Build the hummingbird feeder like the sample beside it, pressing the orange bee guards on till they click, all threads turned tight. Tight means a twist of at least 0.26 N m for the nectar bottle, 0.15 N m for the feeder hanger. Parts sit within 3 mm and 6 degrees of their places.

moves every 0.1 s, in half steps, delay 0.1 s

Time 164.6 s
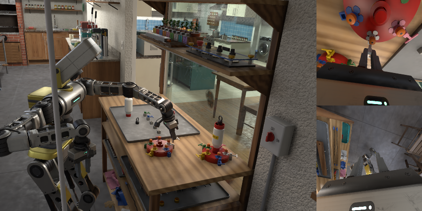C520 R430680503500600500438500422036e365630473 L534686609528595511464500593011e465628651

hold
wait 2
L501502501
L501508501
L500512500
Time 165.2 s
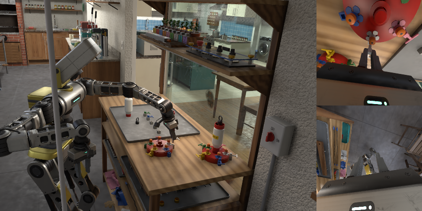C520 R430680503500600500438500422036e365630473 L535687610528595511464500593011e465628651

L500512500
L500510500
L500510500497500500500
L500512500
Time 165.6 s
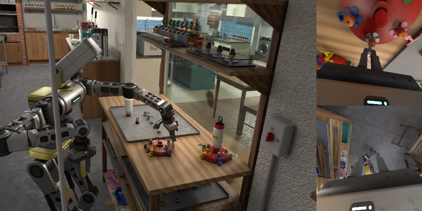C520 R430680503500600500438500422036e365630473 L534689609528595511464500593011e465629651

L501512501500500500500
L500512500
L500512500
L500512500
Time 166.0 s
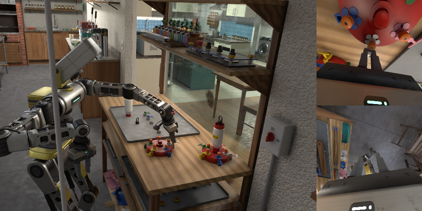C520 R430680503500600500438500422036e365630473 L535692610528595511464500593011e465631651

L500512500
L500510500
L500506500
hold
